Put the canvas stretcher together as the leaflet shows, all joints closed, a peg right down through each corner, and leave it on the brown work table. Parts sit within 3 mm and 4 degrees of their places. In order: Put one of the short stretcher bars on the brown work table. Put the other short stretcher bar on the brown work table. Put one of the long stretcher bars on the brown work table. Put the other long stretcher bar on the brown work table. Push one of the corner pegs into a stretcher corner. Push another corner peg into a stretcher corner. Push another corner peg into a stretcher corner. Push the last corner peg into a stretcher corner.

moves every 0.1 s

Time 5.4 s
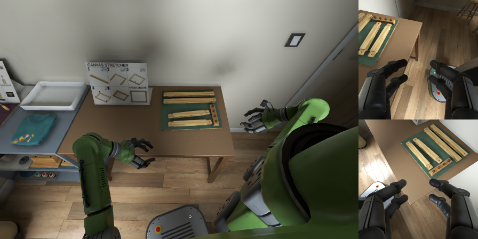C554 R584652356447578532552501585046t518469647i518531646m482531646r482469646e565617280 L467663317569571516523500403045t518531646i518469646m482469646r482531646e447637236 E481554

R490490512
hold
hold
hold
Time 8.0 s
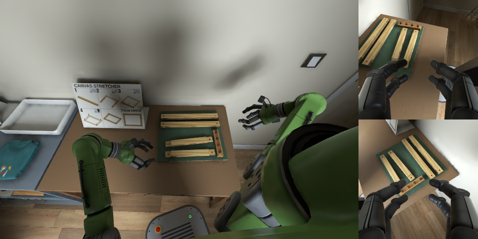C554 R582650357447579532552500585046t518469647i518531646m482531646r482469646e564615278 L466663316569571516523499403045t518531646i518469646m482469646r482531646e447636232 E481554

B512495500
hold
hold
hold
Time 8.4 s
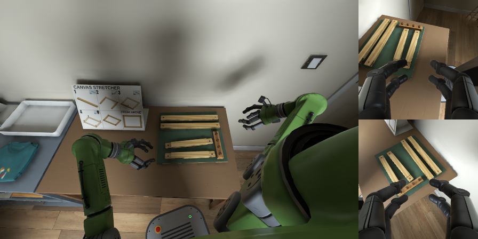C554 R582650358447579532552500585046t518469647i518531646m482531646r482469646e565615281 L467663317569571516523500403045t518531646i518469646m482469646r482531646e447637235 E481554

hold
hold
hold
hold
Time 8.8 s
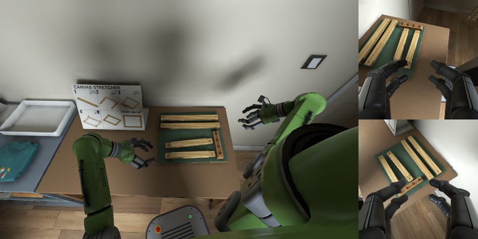C554 R582650358447579532552500585046t518469647i518531646m482531646r482469646e565616281 L467663317569571516523500403045t518531646i518469646m482469646r482531646e447637235 E481554

hold
hold
R499499497 L499500498
R499504499e500505501 L499504499e500504501
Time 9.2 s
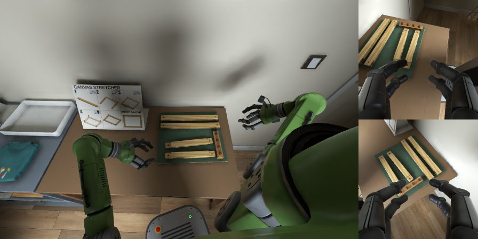C554 R582650359447579532552500585046t518469647i518531646m482531646r482469646e565616282 L466663318569571516523500403045t518531646i518469646m482469646r482531646e447637236 E481554

R499511500e500511501 L499511500e500511501
R499517500e500518501 L500518500e500518500
R500522499e500522500 L500523499e500522500
R500528499e500525500 L500528498e500525499
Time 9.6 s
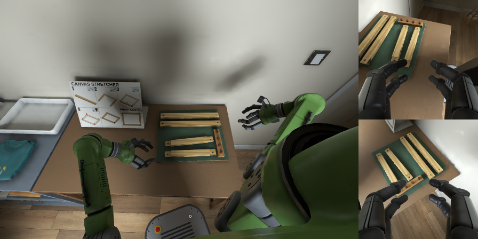C554 R582651358447579532552500585046t518469647i518531646m482531646r482469646e565615282 L467664317569571516523500403045t518531646i518469646m482469646r482531646e447635236 E481554

R500527498e500526500 L500527498e500525499
R499523498e500525500 L499524499e500524500
R499522499e500524500 L499523499e500523500
R499522499e500523500 L499523499e500523500
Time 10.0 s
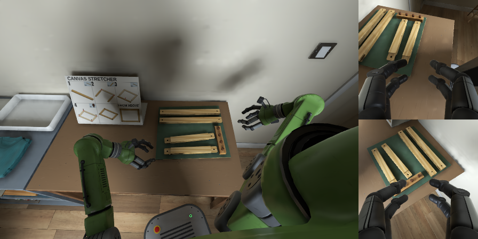C554 R582652359447579532552500585046t518469647i518531646m482531646r482469646e565615282 L467665318569571516523500403045t518531646i518469646m482469646r482531646e447636236 E481554

R500521499e500522500 L500522499e500523500
R500522499e500522500 L500522499e500523500
R499522499e500523500 L499522498e500523500
R499521499e500523500 L499521498e500523500
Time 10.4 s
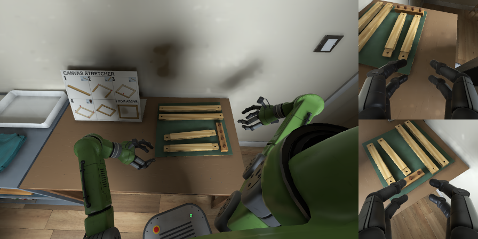C554 R582652359447579532552500585046t518469647i518531646m482531646r482469646e565615282 L466665317569571516523500403045t518531646i518469646m482469646r482531646e447636236 E481554

R499520498e500523500 L499521499e500523501
R500520498e500522500 L500520499e500522501
R500516499e501520501 L500517499e500521501
R500510499e501513501 L500510499e500515501
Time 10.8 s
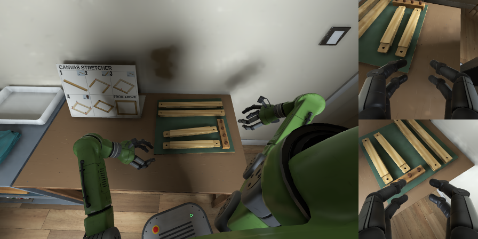C554 R582651359447579532552500585046t518469647i518531646m482531646r482469646e565615282 L467664317569571516523500403045t518531646i518469646m482469646r482531646e447636236 E481554

hold
hold
R499499499
hold
hold
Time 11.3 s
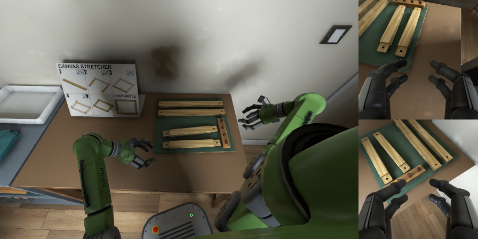C554 R582650359447579532552500585046t518469647i518531646m482531646r482469646e565616282 L467663318569571516523500403045t518531646i518469646m482469646r482531646e447637236 E481554

L507497502500501500500
L517493506500502500500
L530492511500503500500
L539494515500504500500
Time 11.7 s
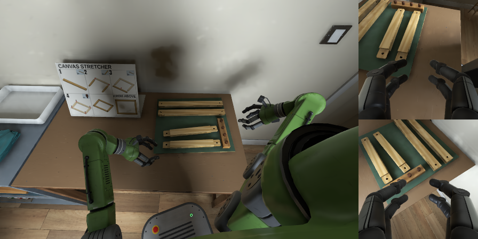C554 R582650359447579532552500585046t518469647i518531646m482531646r482469646e565616282 L473661320569571514521499402045t518531646i518469646m482469646r482531646e447636238 E481554

L545495517501505500500
L547495518501505499500
L547495517501505499500
L548495518501505500500
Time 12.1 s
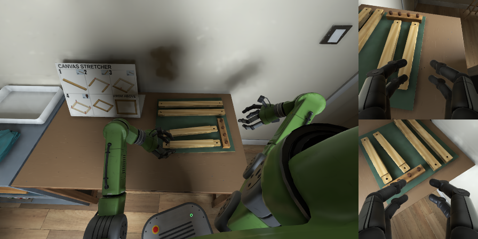C554 R582650359447579532552500585046t518469647i518531646m482531646r482469646e565616282 L492660327570571509514500401045t518531646i518469646m482469646r482531646e449635247 E481554

L548495518501505500500
L548495518500504499500
L544495516500504499500
L538497514501504500500
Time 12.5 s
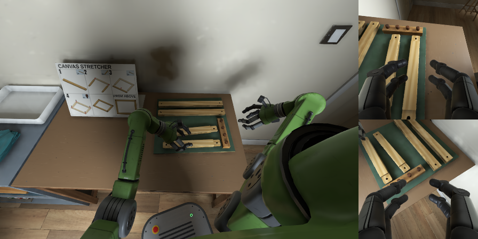C554 R582650359447579532552500585046t518469647i518531646m482531646r482469646e565616282 L512658335570571504507499400045t518531646i518469646m482469646r482531646e455632258 E481554

L525504509
L512511504
L503510500500500499500
L500504500
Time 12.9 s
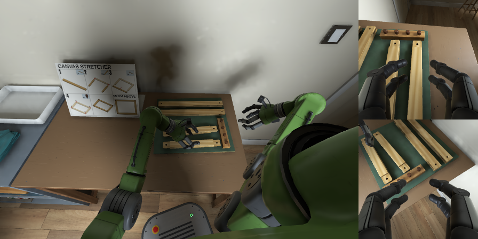C554 R582650358447579532552500585046t518469647i518531646m482531646r482469646e564616282 L519661337570571503504500400045t518531646i518469646m482469646r482531646e457632261 E481554

hold
hold
L500506500
L501513501501500500500
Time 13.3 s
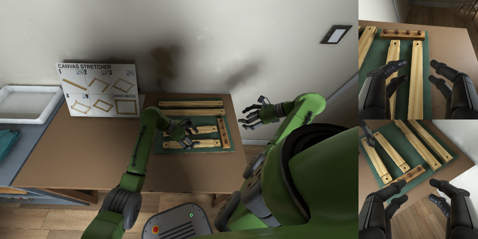C554 R582650358447579532552500585046t518469647i518531646m482531646r482469646e565616282 L519662338571571503504500400045t518531646i518469646m482469646r482531646e458632262 E481554

L501517501
L501516501
L500515501
L500514500
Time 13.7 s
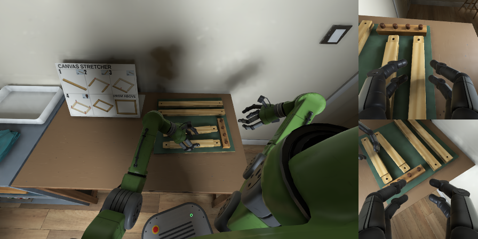C554 R582650358447579532552500585046t518469647i518531646m482531646r482469646e565616282 L520669339571571503504500400045t518531646i518469646m482469646r482531646e458633262 E481554

L500513500
L500510499
L499506499
hold
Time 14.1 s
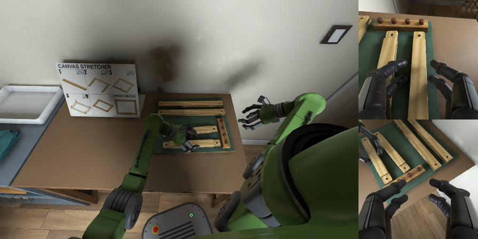C554 R582650358447579532552500585046t518469647i518531646m482531646r482469646e565616282 L520674339571571503504500400045t518531646i518469646m482469646r482531646e458634262 E481554

hold
hold
Lm500508502r500492502
Lm500516496r500484496
Lm500516496r500484496
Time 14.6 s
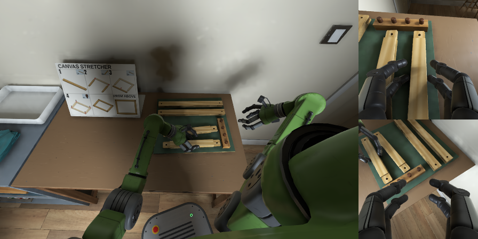C554 R582650358447579532552500585046t518469647i518531646m482531646r482469646e565616282 L519674339571571503504500400045t518531646i518469646m482473648r482527648e458634262 E481554

Lm500516495r500484495
Lm500516495r500484495
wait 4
L500488499
L498476499500499500500
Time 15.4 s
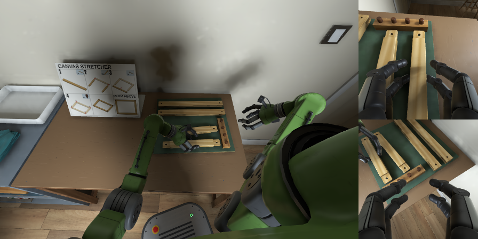C554 R582650358447579532552500585046t518469647i518531646m482531646r482469646e565616282 L520673339571571503504500400045t518531646i518469646m482477646r482524646e458633261 E481554

L491469498501498500500e498499498
L481472498500496500500e494501494
L466481497500491500500e489505487
L452491497500487500500
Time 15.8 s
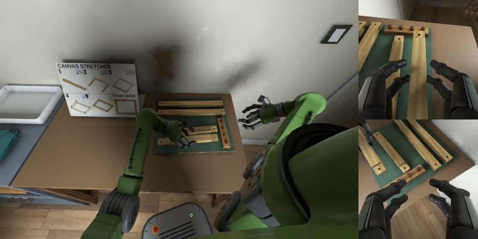C554 R582650358447579532552500585046t518469647i518531646m482531646r482469646e564616282 L512662339570571509511501401045t518531646i518469646m482477646r482524646e455633259 E481554

L444498496500486500500
L442499496500485500500
L442500496500485500500
L442500496500485500500
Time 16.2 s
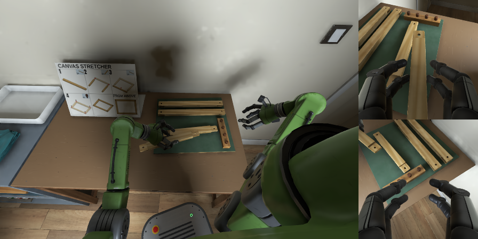C554 R582650359447579532552500585046t518469647i518531646m482531646r482469646e565616282 L489661338567570523532501405045t518531646i518469646m482477646r482524646e449636249 E481554

L442500497499485500500
L442500497499485500500
L442500496500485500500
L442500496500485500500
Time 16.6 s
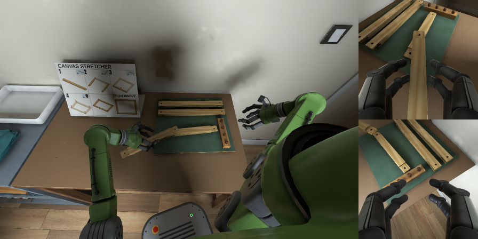C554 R582650359447579532552500585046t518469647i518531646m482531646r482469646e565616282 L466661337561570536551500414045t518531646i518469646m482477646r482524646e446637242 E481554

L442500497500484501500
L442500497500484501500
L442500497500485501500
Re500499500 L442500497500485500500e491503500
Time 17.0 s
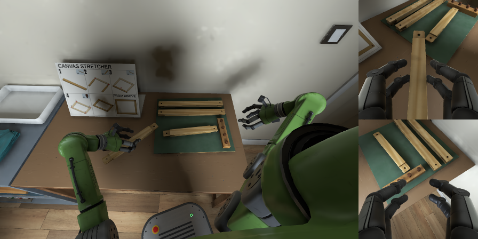C554 R582650359447579532552500585046t518469647i518531646m482531646r482469646e565616282 L442661337552570548568500427045t518531646i518469646m482477646r482524646e443637240 E481554

L441500497500484500500
L441500497500484501500
L442500497500484501500
L442500497500484501500
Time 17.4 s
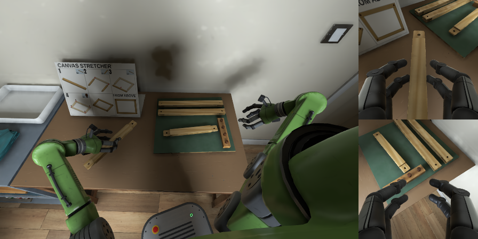C554 R582649359447579532552500585046t518469647i518531646m482531646r482469646e565615282 L419660336541570558582500443045t518531646i518469646m482477646r482524646e439636241 E481554

L442500496500484500500
L442499497500485501500
L442500497500485501500
L442499497500484501500
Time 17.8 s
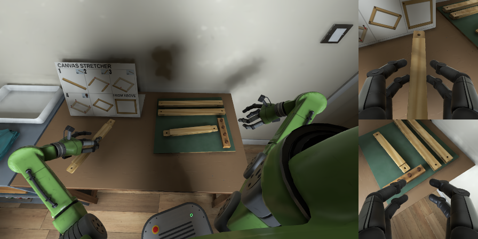C554 R582649359447579532552500585046t518469647i518531646m482531646r482469646e565615282 L395660336528570566592500461045t518531646i518469646m482477646r482524646e432635243 E481554

L442500497500484500500
L442499497500484501500
L442499497500484501500
L444500497500484501500
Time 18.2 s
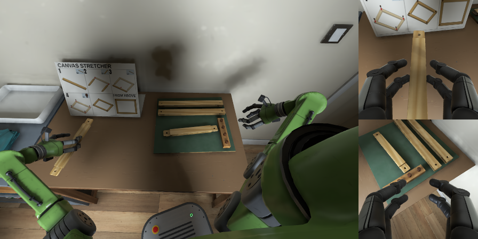C554 R582649359447579532552500585046t518469647i518531646m482531646r482469646e565615282 L372660335513570570598500482045t518531646i518469646m482477646r482524646e424632246 E481554

L451505498500486501500
L462511498500488501500
L477517498
L490519499
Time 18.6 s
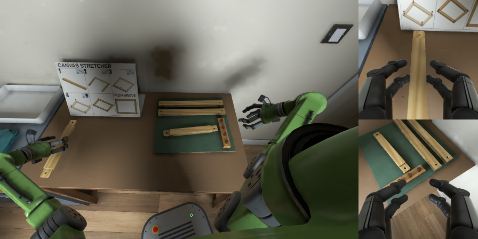C554 R582649359447579532552500585046t518469647i518531646m482531646r482469646e565615282 L356665334503570571600499497045t518531646i518469646m482477646r482524646e418631248 E481554

L497513500500499501500
hold
L500499499
hold
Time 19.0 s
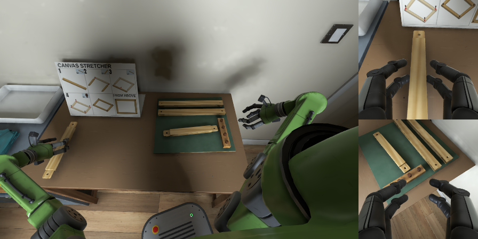C554 R582649358447579532552500585046t518469647i518531646m482531646r482469646e565615282 L355668334502570571600500498045t518531646i518469646m482477646r482524646e418631248 E481554

L500500499
L501504500
L502509501
L502512501
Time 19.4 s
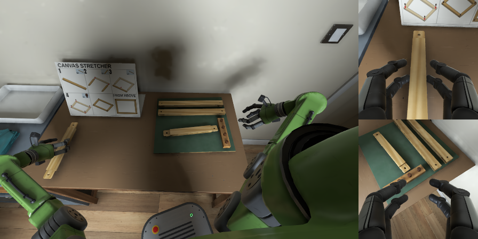C554 R582649359447579532552500585046t518469647i518531646m482531646r482469646e565615282 L355670335501570571600500498045t518531646i518469646m482477646r482524646e418632248 E481554

L501511500
L500509499
L500508499
hold
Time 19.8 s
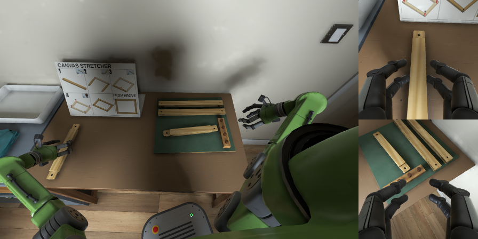C554 R582649359447579532552500585046t518469647i518531646m482531646r482469646e565615282 L355674335502570571600500498045t518531646i518469646m482477646r482524646e419633248 E481554

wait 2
Lm500512497r500488497
Lm500504499r500496499
Lm500499500r500501500
Lt500502500i500498500m500499500r500501500
L500500499t500503500i500497500m500498500r500502500
Lt500504500i500496500m500498500r500502500
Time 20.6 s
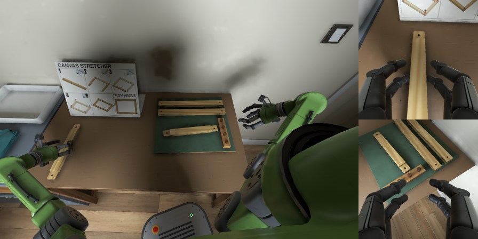C554 R582649359447579532552500585046t518469647i518531646m482531646r482469646e565615282 L355675335501570571600500498048t518532646i518468646m482475646r482526646e419633248 E481554

Lt500504500i500496500m500496500r500504500
Lt500501500i500498500m500494500r500505500
Lm500493500r500507500
hold
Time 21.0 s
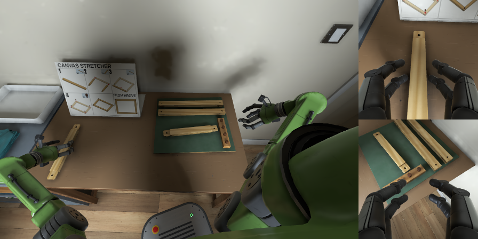C554 R582649359447579532552500585046t518469647i518531646m482531646r482469646e565615282 L355675335501570571600500498054t518535646i518465646m482469647r482531647e419633248 E481554

hold
hold
L500497499m500499500
L500488499
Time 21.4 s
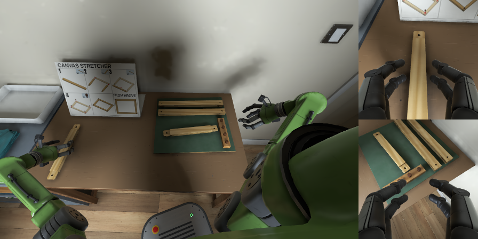C554 R582649359447579532552500585046t518469647i518531646m482531646r482469646e565615282 L355674335501570571600500498053t518535646i518465646m482466646r482534646e419633248 E481554

L501477499
L506470500
L513469502500501500500
L527477504500507500500
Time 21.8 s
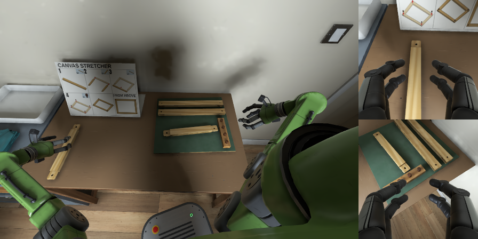C554 R582649359447579532552500585046t518469647i518531646m482531646r482469646e565615282 L359663336502570571600501497053t518535646i518465646m482466646r482534646e420631248 E481554

L540486506500512500500
L550494507499514500500
L554497508499515500500
L556499508499515500500
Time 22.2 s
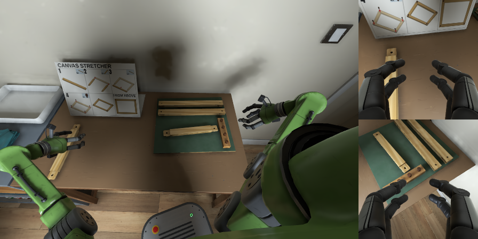C554 R582649359447579532552500585046t518469647i518531646m482531646r482469646e565615282 L379660339515571569597501478053t518535646i518465646m482466646r482534646e426632247 E481554

L556500508499515500500
L557500508499515500500
L556500508500515500500
L556500508500515500500
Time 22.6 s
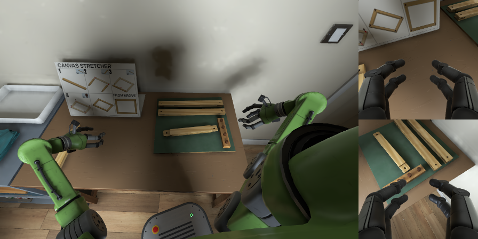C554 R582649359447579532552500585046t518469647i518531646m482531646r482469646e565615282 L403661342527572564591502459053t518535646i518465646m482466646r482534646e433633245 E481554

L556500508500515500500
L556499508499515500500
L556499508499515500500
L556500509499515500500
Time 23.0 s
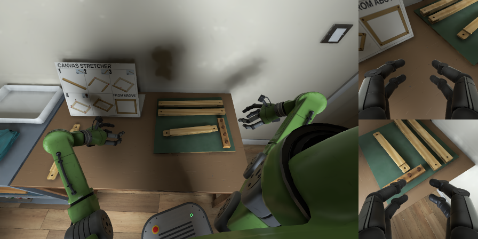C554 R582649359447579532552500585046t518469647i518531646m482531646r482469646e565615282 L426661345539573556581502441053t518535646i518465646m482466646r482534646e438633245 E481554

L556500508499515500500
L555499508500515500500
L555499508500515500500
L555499508500515499500
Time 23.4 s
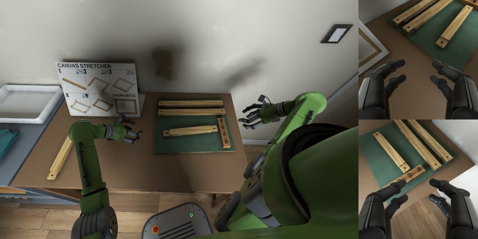C554 R582649359447579532552500585046t518469647i518531646m482531646r482469646e565615282 L449661349549574546567502426053t518535646i518465646m482466646r482534646e442633248 E481554

L555499508499514499500
L555499509499514500500
L556499509500514500500
L556498509500515500500
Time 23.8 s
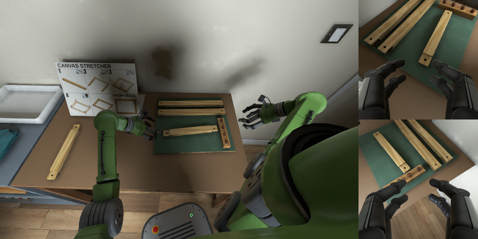C554 R582649359447579532552500585046t518469647i518531646m482531646r482469646e565615282 L472661352556575535551502414053t518535646i518465646m482466646r482534646e446631255 E481554

L555499508500515500500
L555499508499514500500
L556499508499514500500
L556498509500514500500
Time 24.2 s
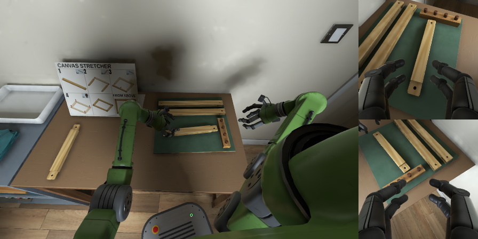C554 R582649358447579532552500585046t518469647i518531646m482531646r482469646e565615282 L496661355562576521532500405053t518535646i518465646m482466646r482534646e451627265 E481554

L555499508500514500500
L552499508500513500500
L547500507500512500500
L533507505500509500500
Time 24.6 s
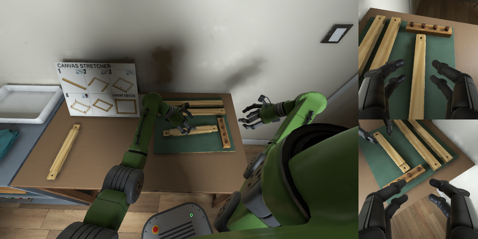C554 R582649358447579532552500585046t518469647i518531646m482531646r482469646e565615281 L516661358564576509514500401053t518535646i518465646m482466646r482534646e459621276 E481554

L517512502
L505510500500501500500
hold
L499500499501500500500
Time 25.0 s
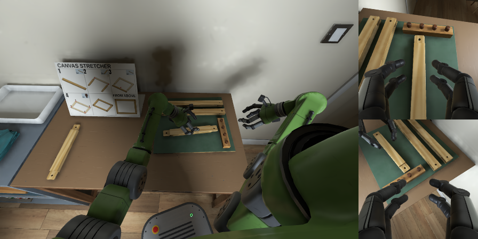C554 R582649358447579532552500585046t518469647i518531646m482531646r482469646e565615281 L519665359564577507511500401053t518535646i518465646m482466646r482534646e462620279 E481554

hold
hold
L500506498t500497500i500503500m500503500r500497500
L500512497i500505499m500505499r500495499
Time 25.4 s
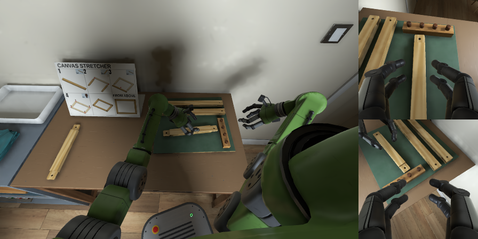C554 R582649358447579532552500585046t518469647i518531646m482531646r482469646e565615281 L519666358564577507511500401051t518533647i518466646m482467646r482533646e462620279 E481554

L499515497t500488497i500517496m500517496r500483496
L499512498t500498500i500502500m500502500r500498500
L499512498m500497501r500503501
L500510499
